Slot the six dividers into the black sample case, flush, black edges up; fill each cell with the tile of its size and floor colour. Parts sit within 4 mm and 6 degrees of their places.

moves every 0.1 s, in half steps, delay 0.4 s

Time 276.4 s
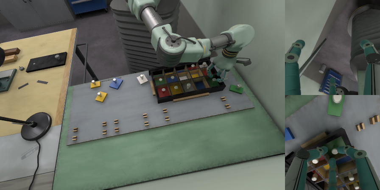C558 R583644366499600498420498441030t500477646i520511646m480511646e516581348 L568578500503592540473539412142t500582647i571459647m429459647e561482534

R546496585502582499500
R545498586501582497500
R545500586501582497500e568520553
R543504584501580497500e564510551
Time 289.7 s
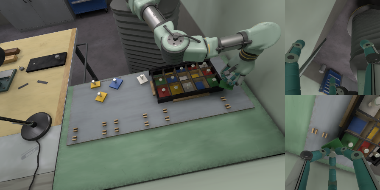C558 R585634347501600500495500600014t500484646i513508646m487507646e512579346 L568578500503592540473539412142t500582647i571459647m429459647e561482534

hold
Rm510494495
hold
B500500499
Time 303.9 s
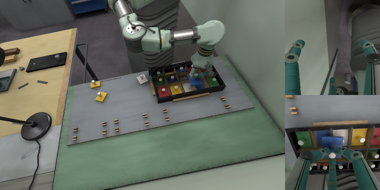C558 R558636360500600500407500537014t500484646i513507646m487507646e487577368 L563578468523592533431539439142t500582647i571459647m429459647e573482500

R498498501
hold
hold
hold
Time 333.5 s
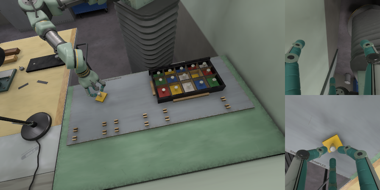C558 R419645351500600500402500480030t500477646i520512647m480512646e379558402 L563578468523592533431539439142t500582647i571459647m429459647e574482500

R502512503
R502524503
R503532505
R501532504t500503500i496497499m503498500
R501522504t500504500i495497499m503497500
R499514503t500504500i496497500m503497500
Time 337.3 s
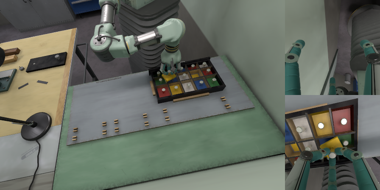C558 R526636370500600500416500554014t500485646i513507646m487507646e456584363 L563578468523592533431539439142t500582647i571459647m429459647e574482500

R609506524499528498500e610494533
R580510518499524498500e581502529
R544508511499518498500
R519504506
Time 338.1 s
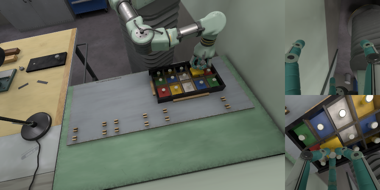C558 R560638377500600500435500576014t500485646i513507646m487507646e490584370 L563578468523592533431539439142t500582647i571459647m429459647e573482500

hold
hold
R497498499
hold
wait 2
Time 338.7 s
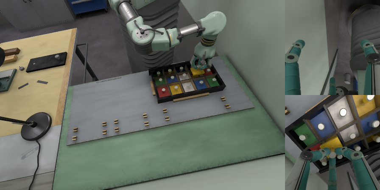C558 R560638377500600500435500576014t500485646i513507646m487507646e490585370 L563578468523592533431539439142t500582647i571459647m429459647e573482500

hold
R497502502499500503500
R497506502
R497510502499502503500e507496503
R499510503498502501500e506492501
R499510503
R499512503
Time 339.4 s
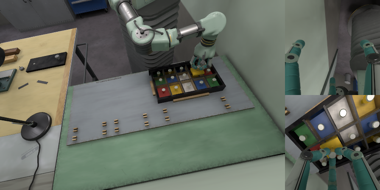C558 R560639376500600500435500576014t500485646i513507646m487507646e490585370 L563578468523592533431539439142t500582647i571459647m429459647e573482500

R498512501
R498512501
R498512501
R499512503
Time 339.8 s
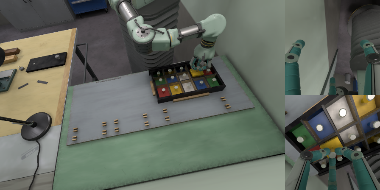C558 R560641377499600499436500577014t500485646i513507646m487507646e490584370 L563578468523592533431539439142t500582647i571459647m429459647e574482500

R499512503
R499512503
R498512501
R498510501
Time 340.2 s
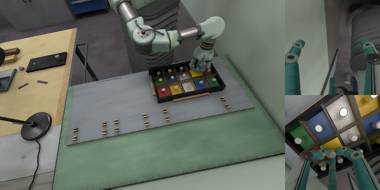C558 R560644376499600499436500577014t500485646i513507646m487507646e490586371 L563578468523592533431539439142t500582647i571459647m429459647e574482500

R498510501
R498512501
R499512503
R499512503
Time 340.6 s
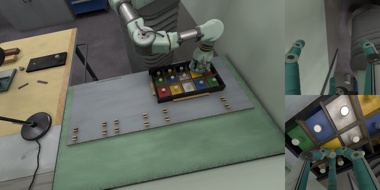C558 R560646377499600499436500577014t500485646i513507646m487507646e490587371 L563578468523592533431539439142t500582647i571459647m429459647e574482500

R499512503t500512494m513493493
R498512501
R498508501
hold
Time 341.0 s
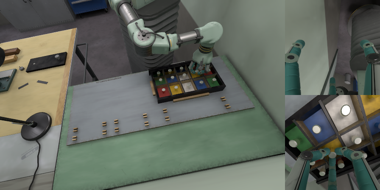C558 R560649377499600499436500577014t500485646i513507646m487507646e490589372 L563578468523592533431539439142t500582647i571459647m429459647e574482500

hold
hold
Rt500508497i490494495m509495496
Rt500502499i497499499m502499499
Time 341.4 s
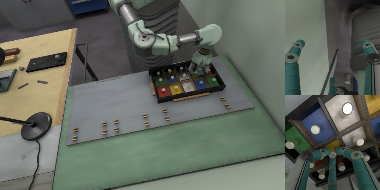C558 R560651377499600499436500576014t500485646i513508646m487507646e490590372 L563578468523592533431539439142t500582647i571459647m429459647e574482500

Rt500499500i501500500m499500500
Rt500498500i502501500m498501500
Rt500497500i503501500m497502500
hold
Ri502501500
Rt500498500i502501500m499501500
R499490503m499501500
R498464501i501501500m499501500
R497432502t500494500i505503500m494503500
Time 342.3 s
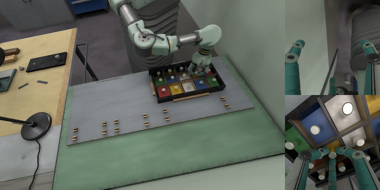C558 R560651376499600499436500577023t500481646i517509646m483510646e490590372 L563578468523592533431539439142t500582647i571459647m429459647e574482500

R491398501t500486500i512508500m487507500
R481378501t500478500i519511500m481511500
R464370498t500478500i519511500m481511500
R439380493
R410408489i507504500m493504500e422452468
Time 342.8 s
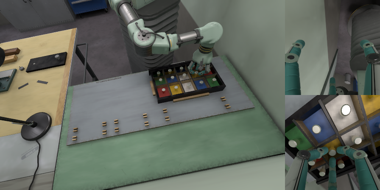C558 R560644376499600499436500577031t500476646i520511646m480512646e490584370 L563578468523592533431539439142t500582647i571459647m429459647e574482500

R385440484
R369468483
R361486482
R359494483
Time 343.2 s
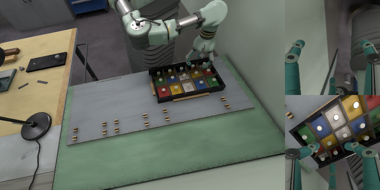C558 R553624376499600499436500577076t500453646i539523647m460523646e482572365 L563578468523592533431539439142t500582647i571459647m429459647e574482500

R358498484503500501500
R359498483
R359498483
R359496483
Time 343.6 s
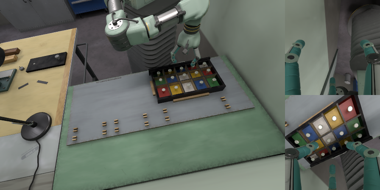C558 R532619373499600499436501577079t500452646i541524647m459524646e461570361 L563578468523592533431539439142t500582647i571459647m429459647e574482500

R361496484
R363496485
R374498487
R396498489
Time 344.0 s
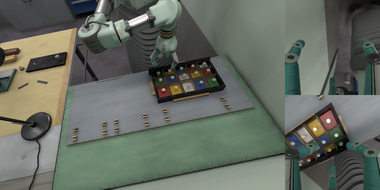C558 R508619369500600500436500577079t500452646i541524647m459524646e436570363 L563578468523592533431539439142t500582647i571459647m429459647e574482500

R424496492
R456496496
R481496501500500500500
hold
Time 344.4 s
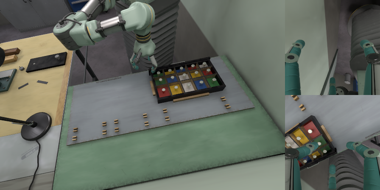C558 R485619367500600500436500577079t500452646i541524647m459524646e414568371 L563578468523592533431539439142t500582647i571459647m429459647e574482500

hold
hold
hold
hold
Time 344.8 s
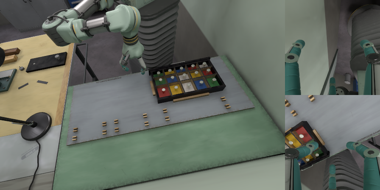C558 R478619366500600500436500577079t500452646i541524647m459524646e409567374 L563578468523592533431539439142t500582647i571459647m429459647e574482500

hold
hold
R502498503
hold
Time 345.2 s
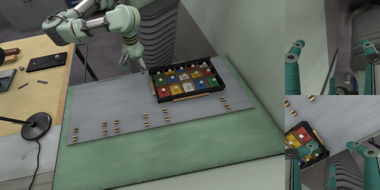C558 R478619366500600500436500577079t500452646i541524647m459524646e409567374 L563578468523592533431539439142t500582647i571459647m429459647e574482500

hold
hold
hold
hold
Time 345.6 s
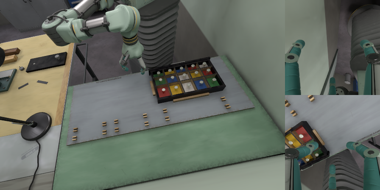C558 R478619366500600500436500577079t500452646i541524647m459524646e409567373 L563578468523592533431539439142t500582647i571459647m429459647e574482500

done
